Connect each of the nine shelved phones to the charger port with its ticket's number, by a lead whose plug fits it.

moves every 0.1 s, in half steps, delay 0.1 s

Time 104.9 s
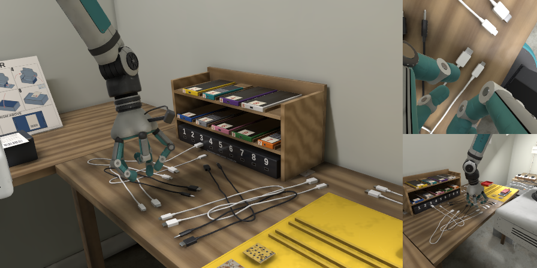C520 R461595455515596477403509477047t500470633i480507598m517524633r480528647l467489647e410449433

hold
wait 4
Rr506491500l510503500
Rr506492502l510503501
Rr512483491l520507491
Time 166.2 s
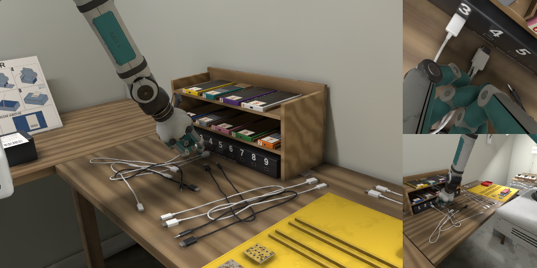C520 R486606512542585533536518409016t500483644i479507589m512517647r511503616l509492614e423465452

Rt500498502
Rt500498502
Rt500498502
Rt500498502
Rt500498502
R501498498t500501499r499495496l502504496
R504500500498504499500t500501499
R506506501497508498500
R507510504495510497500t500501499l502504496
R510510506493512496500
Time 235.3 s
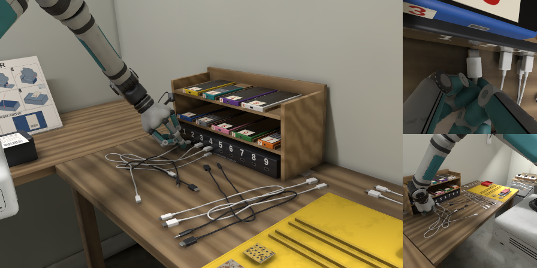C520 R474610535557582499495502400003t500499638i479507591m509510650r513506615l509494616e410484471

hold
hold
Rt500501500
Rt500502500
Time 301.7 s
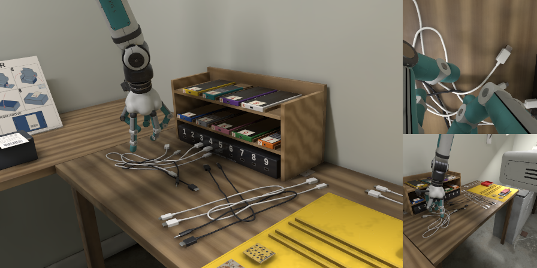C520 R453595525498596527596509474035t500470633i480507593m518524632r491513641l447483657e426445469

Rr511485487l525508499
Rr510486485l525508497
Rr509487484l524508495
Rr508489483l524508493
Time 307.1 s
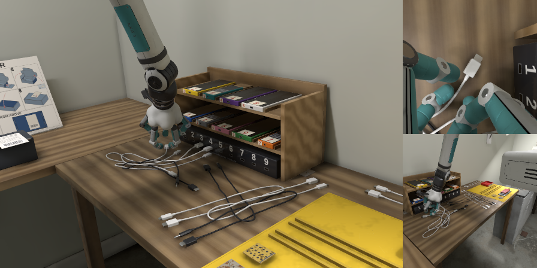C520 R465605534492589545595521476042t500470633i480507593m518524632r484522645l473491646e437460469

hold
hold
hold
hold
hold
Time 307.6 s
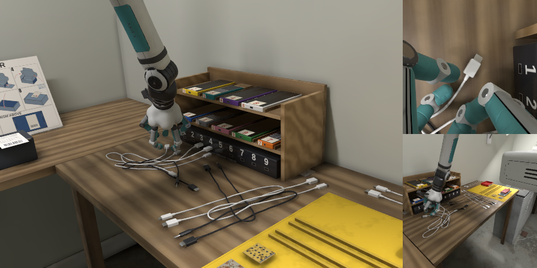C520 R465605534492589545595521476050t500470633i480507593m518524632r477531646l472491646e437460469

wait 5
Rr506491500l510503501
Rr506492502l511504500
Rr512484493l520507490
Rr513483490l520507489
Rr512483489l519506487
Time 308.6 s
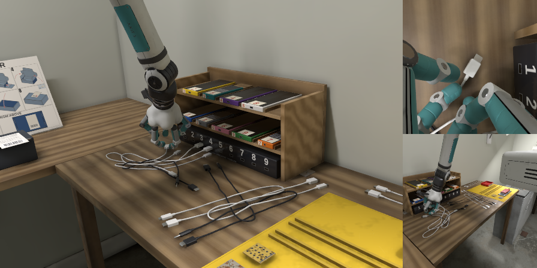C520 R465605534492589545595521476037t500470633i480507593m518524632r489516642l490497640e437460469

Rr511485487l517505486
Rr510485486l516505485
Rr509486486l514507484
Rr508486485l512507482
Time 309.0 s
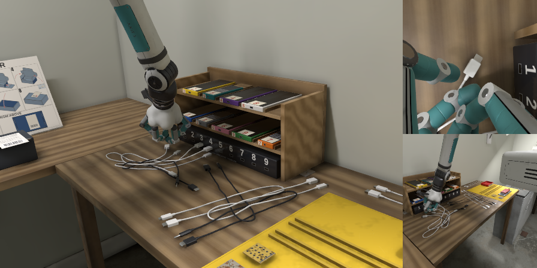C520 R465605534492589545595521476028t500470633i480507593m518524632r498506633l509499625e437460469

Rr508487484l510506482
Rr508487484l507505484
Rr507487483l506505485
Rr506487483l505505486
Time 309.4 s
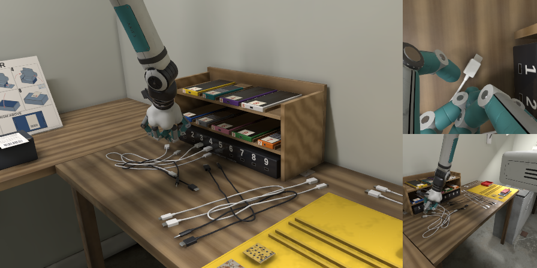C520 R465605534492589545595521476026t500470633i479507589m518524632r503500628l516502613e437460469

Rr506487483l505505486
Rl504505486
Rr506487483l504504486
Rl504504486
Rl505504485
Rr506487483
Rl505504485
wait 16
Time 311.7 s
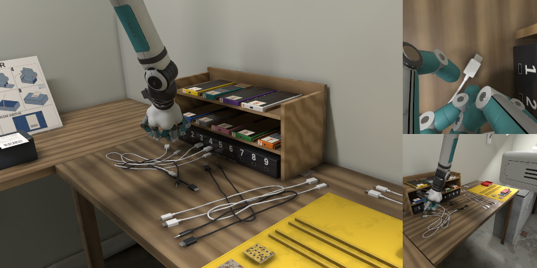C520 R465605534492589545595521476028t500470633i478507586m518524632r505498626l516502610e437460469

Rr496501507l496501509
Rr487513514l486498517
Rr487514514l486498517
Rr488514510l485497516
Rr489514508l483495514
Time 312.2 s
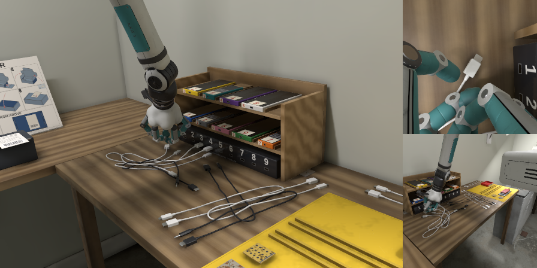C520 R465605534492589545595521476031t500470633i480507592m518524632r494509640l505501626e437460469

Rr490514506l482494513
Rr492511504l482494511
Rl482494508
Rl483495506
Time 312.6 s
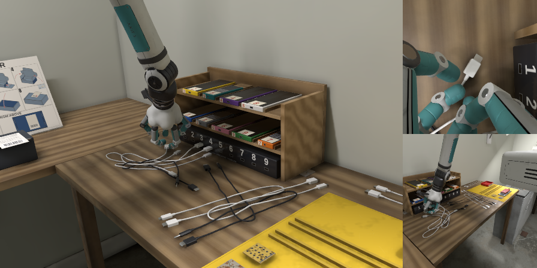C520 R465605534492589545595521476043t500470633i480507593m518524632r483523647l485495641e437460469

Rr499501500l484495504
Rl486496503
Rl491497501
hold
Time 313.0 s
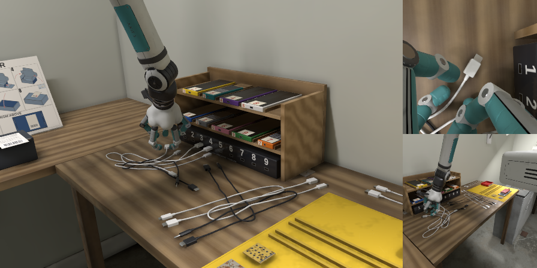C520 R465605534492589545595521476044t500470633i480507593m518524632r482525647l467489647e437460469

hold
hold
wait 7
Rr506492500l511504500
Rr507490499l510503502
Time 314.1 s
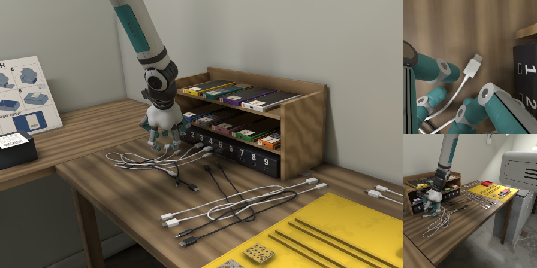C520 R465605534492589545595521476044t500470633i480507593m518524632r483523647l465489647e437460469

Rr513483490l519506493
Rr512483489l520506490
Rr512484487l520506489
Rr511485486l518506487
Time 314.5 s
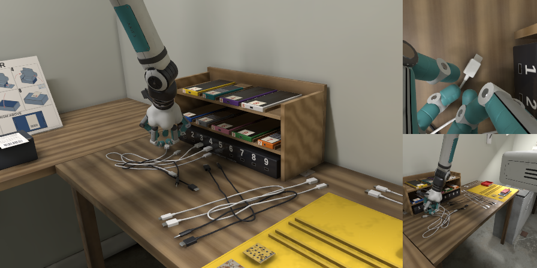C520 R465605534492589545595521476028t500470633i480507593m518524632r497505637l487495639e437460469

Rr510486485l517506486
Rr508486484l516506486
Rr505487482l515506485
Rr504489482l514506484
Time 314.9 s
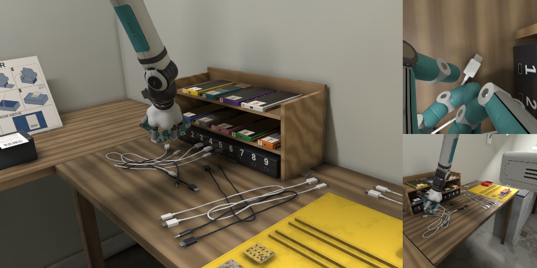C520 R465605534492589545595521476033t500470633i480507593m518524632r510491619l498498632e437460469

Rr502492484l513506484
Rr502493485l513507483
Rr501493485l512507483
Rl512507483
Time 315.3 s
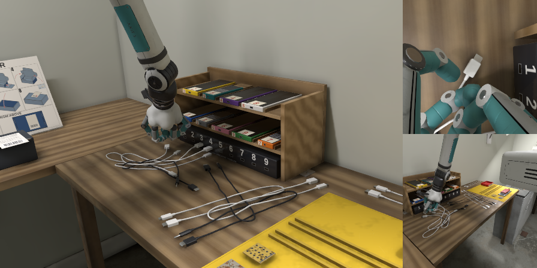C520 R465605534492589545595521476035t500470633i478507587m518524632r511488612l504498627e437460469

Rr501494485l512507483
Rl512507483
Rl512507483
Rr502494485l512507483
hold
Rl512507483
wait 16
Rr496501509l496502507
Rr490509517l482497514
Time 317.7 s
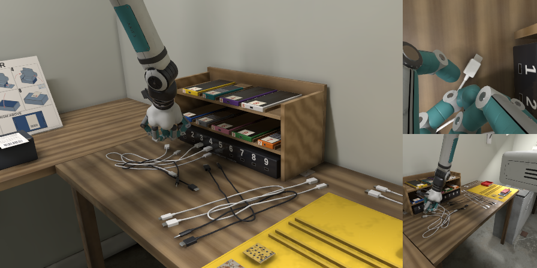C520 R465605534492589545595521476035t500470633i478507586m518524632r511489612l505499628e437460469

Rr490510517l481497514
Rr490512516l482495511
Rr490514514l482495508
Rr489515513l483495505
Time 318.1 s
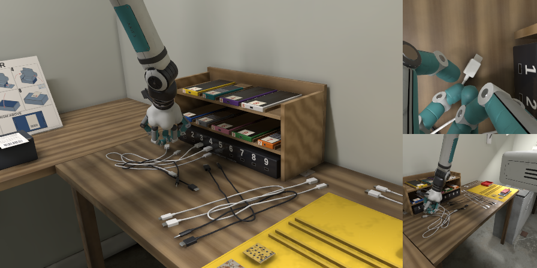C520 R465605534492589545595521476025t500470633i480507593m518524632r499501632l483495644e437460469

Rr489515511l488496503
Rr489515508
Rr490514506
Rr490514504
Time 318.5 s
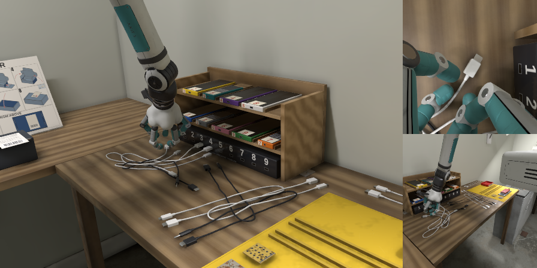C520 R465605534492589545595521476040t500470633i480507593m518524632r486519644l472491646e437460469

Rr491512503
hold
hold
hold
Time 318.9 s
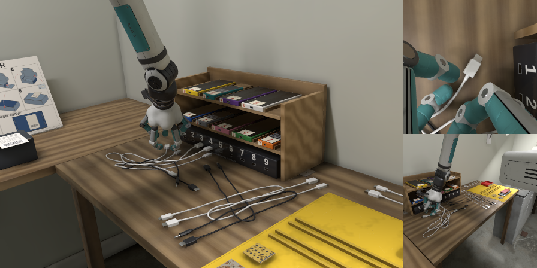C520 R465605534492589545595521476049t500470633i480507593m518524632r478530647l472491646e437460469

hold
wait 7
Rr507491500l510503500
Rr506492502l511504500
Rr512483493l520507490
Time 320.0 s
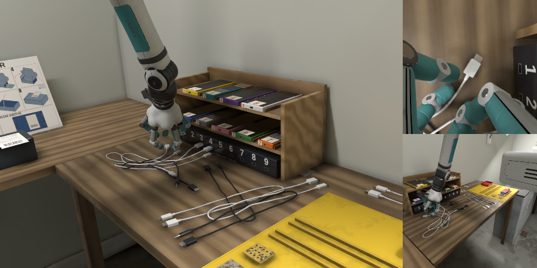C520 R465605534492589545595521476045t500470633i480507593m518524632r481526648l478493647e437460469

Rr513483490l520506489
Rr512483489l519506487
Rr511484487l517505486
Rr510485486l516506485
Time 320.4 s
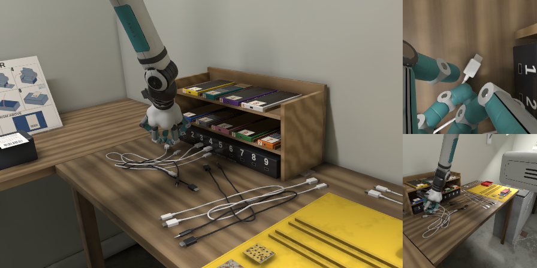C520 R465605534492589545595521476032t500470633i480507593m518524632r494510639l498498635e437460469

Rr510485485l514507484
Rr509486485l512507482
Rr508487484l509506482
Rr507487483l507505484
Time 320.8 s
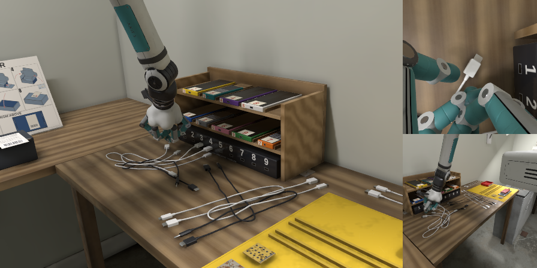C520 R465605534492589545595521476025t500470633i479507591m518524632r502501630l515502616e437460469

Rr507487483l506505485
Rr506487483l505504485
Rr506487483
Rr506487483l505504486
Rr506487483l505504485
Rr506487483
hold
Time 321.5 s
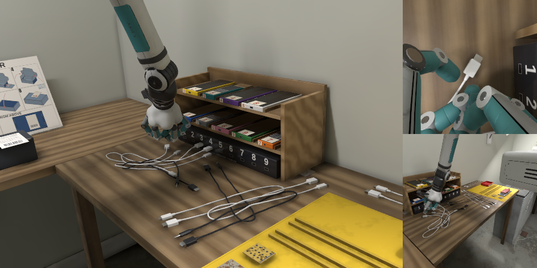C520 R465605534492589545595521476028t500470633i478507586m518524632r506497627l516503611e437460469

Rr506487483
hold
hold
Rr505487482
hold
Rl504504485
hold
hold
hold
Rr505487482l505504485
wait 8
Rr495502508l496501509
Rr487513514l487498517
Rr487514514l486498517
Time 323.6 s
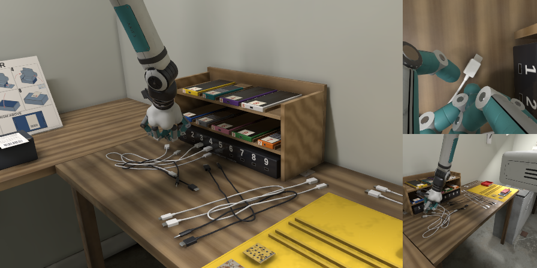C520 R465605534492589545595521476025t500470633i479507589m518524632r501500634l512503617e437460469

Rr489514510l485496516
Rr489514507l483495514
Rr490513505l482494513
Rr491512504l482494512
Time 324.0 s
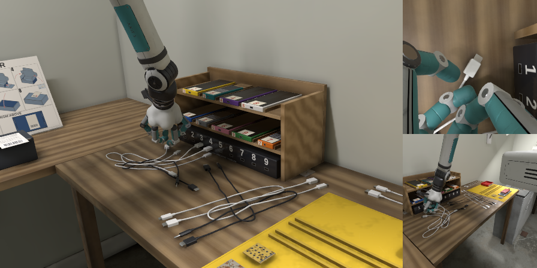C520 R465605534492589545595521476037t500470633i480507593m518524632r489515644l496498634e437460469

Rl482494509
Rl483495506
Rl484495504
Rl486496502
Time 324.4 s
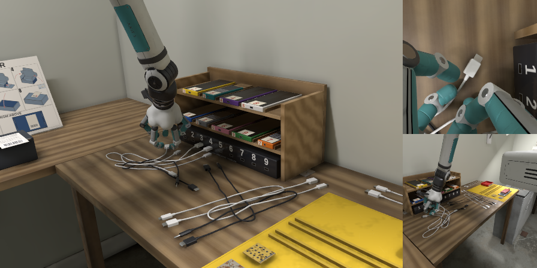C520 R465605534492589545595521476044t500470633i480507593m518524632r482524647l472491645e437460469

Rl491497501
hold
hold
hold
hold
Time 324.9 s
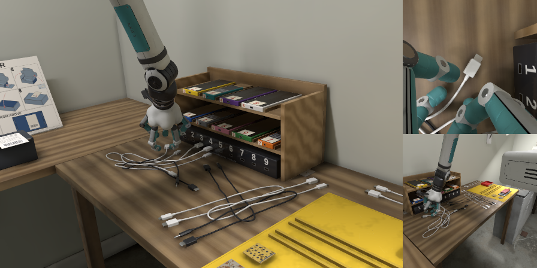C520 R465605534492589545595521476044t500470633i480507593m518524632r482525647l464488646e437460469

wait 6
Rr506491500l511503500
Rr507490499l510503502
Rr512483490l519506493
Rr512483489l520507490
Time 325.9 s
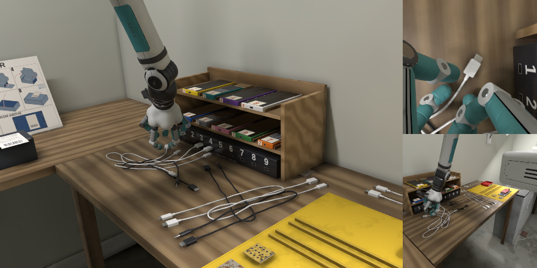C520 R465605534492589545595521476039t500470633i480507593m518524632r487517647l471491648e437460469

Rr512484487l520507489
Rr511485486l518506487
Rr510486485l517506486
Rr508486483l516506486
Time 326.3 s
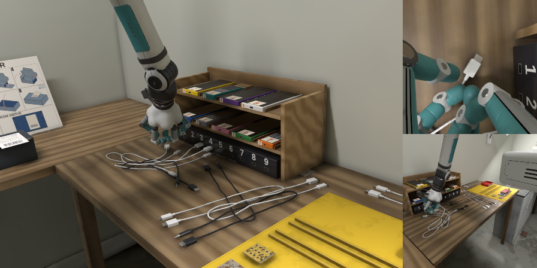C520 R465605534492589545595521476027t500470633i480507593m518524632r504499630l492496636e437460469

Rr505487482l515506485
Rr504489482l514506484
Rr503492484l514506484
Rr502493485l513506483
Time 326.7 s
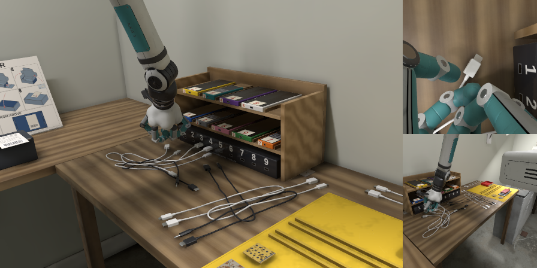C520 R465605534492589545595521476035t500470633i479506589m518524632r511489614l502498628e437460469

Rr501494485l513507483
Rl512507483
Rr501494486l512507483
Rr501494485l512507483
Rl512507483
Rl512507483
Rr502494485l512507483
Rr498499507l502504503
Rr495503511l482497514
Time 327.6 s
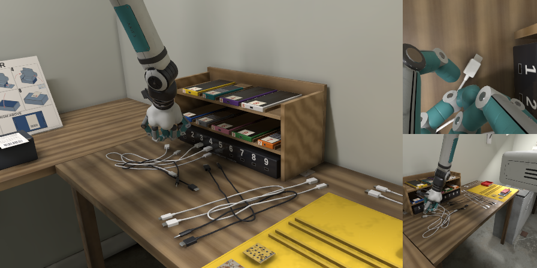C520 R465605534492589545595521476035t500470633i478507585m518524632r511489610l505499626e437460469

Rr490510517l482497514
Rr490511516l482495511
Rr490513515l482495508
Rr489515514l484495506
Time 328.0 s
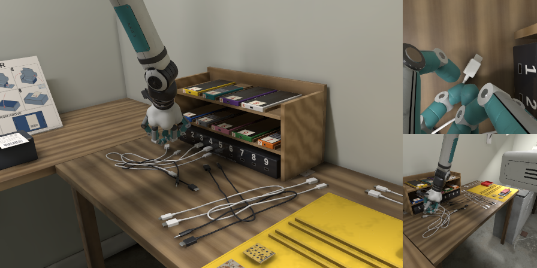C520 R465605534492589545595521476026t500470633i480507592m518524632r502498629l487496642e437460469

Rr488516513
Rr488516511
Rr489514507
hold
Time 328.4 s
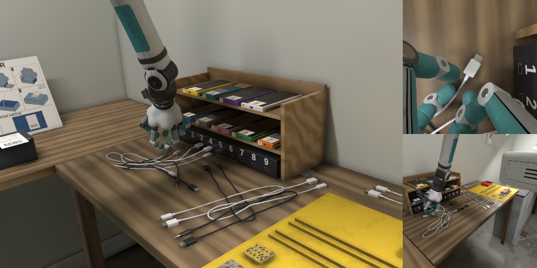C520 R465605534492589545595521476035t500470633i480507593m518524632r490513643l474492646e437460469

hold
hold
hold
hold
hold
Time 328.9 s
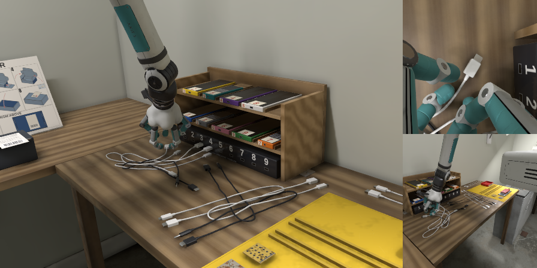C520 R465605534492589545595521476043t500470633i480507593m518524632r483523646l474491647e437460469

hold
Rr506492501l510503501
Rr511485492l518506492
Rr513483489l520507489
Rr512484488l520506488
Rr511485486l518506486
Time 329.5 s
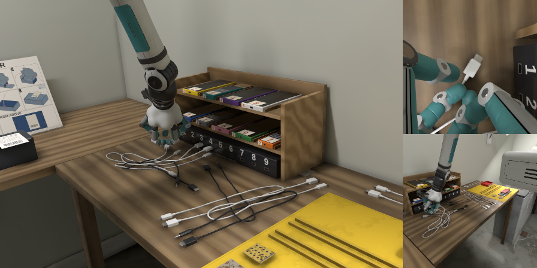C520 R465605534492589545595521476031t500470633i480507593m518524632r494509639l491496640e437460469

Rr509485485l516507485
Rr507484485l515509484
Rr505484484l513510484
Rr503484484l512511484
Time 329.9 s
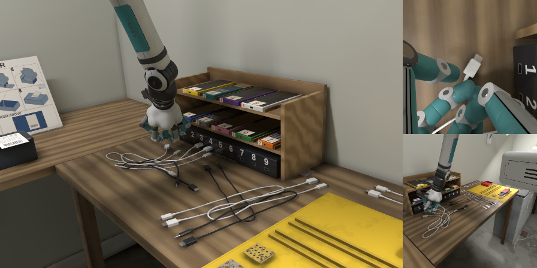C520 R465605534492589545595521476030t500470633i480507593m518524632r508503629l505493630e437460469

Rr502484483l511512483
Rr501484483l510513483
Rr500483483l510514483
Rr499483483l509514483
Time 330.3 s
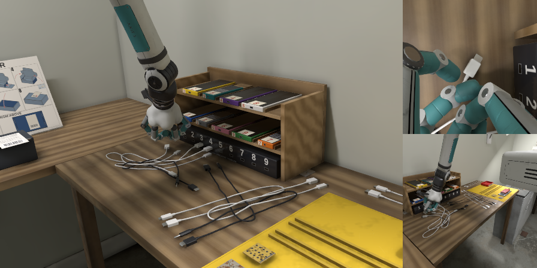C520 R465605534492589545595521476033t500470633i480507593m518524632r513501623l510492623e437460469

Rr499483483l509514483
Rl508514483
Rr498484483l508515483
Rr498484483l508515483
hold
Rr497484483l507515483
Rl507515483
Rr497484483
Rr497484483l507515483
Rr498487487l506512487
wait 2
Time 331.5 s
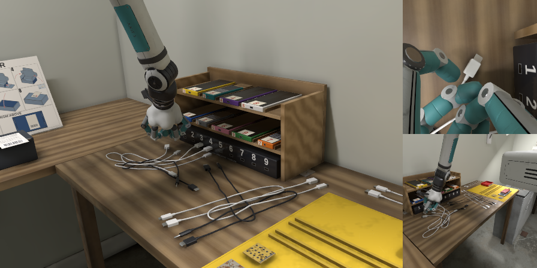C520 R465605534492589545595521476034t500470633i480507593m518524632r515501617l512491617e437460469

hold
Rm496494502
hold
Rm493491496
Rm492489492
Rm492490491
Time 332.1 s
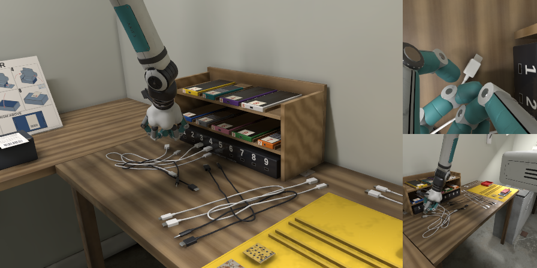C520 R465605534492589545595521476028t500470633i480507593m512517632r515501617l512491617e437460469

Rm493490491
Rm493490490
Rm493490490l505512488
Rm492491490r497488488l505512488
Rm492491490r497488488l505512488
Rm492491490r497488488l505512488
Rr497488488l505512488
R497496496m492491490r497488488l505512488
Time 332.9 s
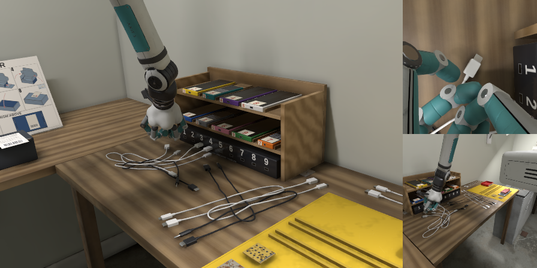C520 R465605534492589545595521476024t500470633i479507591m510512630r515500616l512490616e437460469

R488488489496500500500r497488488l505512488
R477478480489500499500m492491490
R470470476485498498500r497488488l505512488
R473472478487498499500
